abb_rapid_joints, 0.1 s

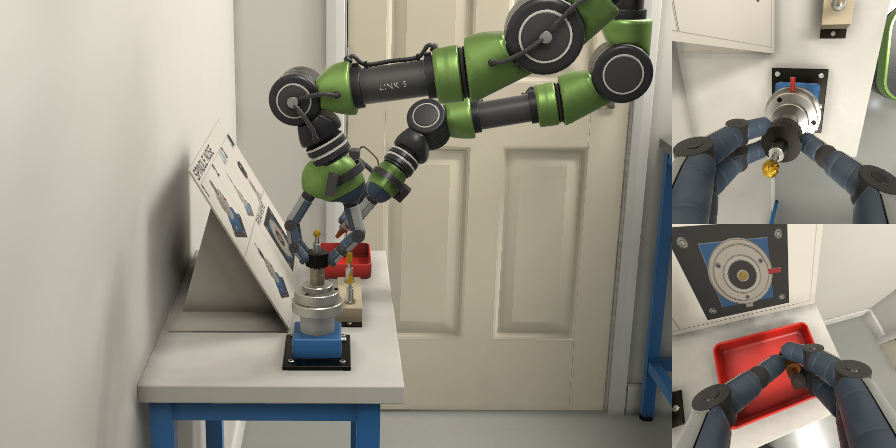R joints 15 -8 87 38 -49 61, 526 -323 88, 52 -37 -77, -37 -91 19, 0, tips 0 -7 145, 12 7 146, -12 10 147. L joints -15 38 43 2 -110 3, 628 70 159, 18 -5 -98, -96 20 -18, 23, tips 0 21 143, 12 -19 145, -12 -20 146. Torso joints 813. Base. Camera 789 1486 626, -13 -95 -28, -99 13 0
T_ROB_R: MoveAbsJ [15.5,-8.0,86.7,38.0,-48.5,60.8], vmax, fine, tool0;
T_ROB_R: g_MoveTo 0.0;
T_ROB_R: Set_thumb [0.0,-7.1,145.1];
T_ROB_R: Set_index [11.5,6.7,146.4];
T_ROB_R: Set_middle [-11.5,10.0,147.3];
T_ROB_L: MoveAbsJ [-15.0,38.3,42.6,2.1,-110.1,3.3], vmax, fine, tool0;
T_ROB_L: g_MoveTo 23.2;
T_ROB_L: Set_thumb [0.0,20.7,143.3];
T_ROB_L: Set_index [11.5,-19.5,145.5];
T_ROB_L: Set_middle [-11.5,-19.7,145.5];
Set_torso [813.3];
Set_base [0.0,0.0,0.0];

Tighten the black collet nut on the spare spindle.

T_ROB_R: Set_thumb [0.0,-3.2,143.3];
T_ROB_R: Set_index [11.5,4.8,145.6];
T_ROB_R: Set_middle [-11.5,4.4,145.3];
T_ROB_L: MoveAbsJ [-16.8,37.6,43.7,-15.7,-106.7,-32.6], vmax, fine, tool0;
T_ROB_L: g_MoveTo 8.4;
T_ROB_L: Set_thumb [0.0,-10.9,126.7];
T_ROB_L: Set_index [11.5,5.5,134.6];
T_ROB_L: Set_middle [-11.5,5.1,134.6];
Set_base [0.1,-0.2,0.0];
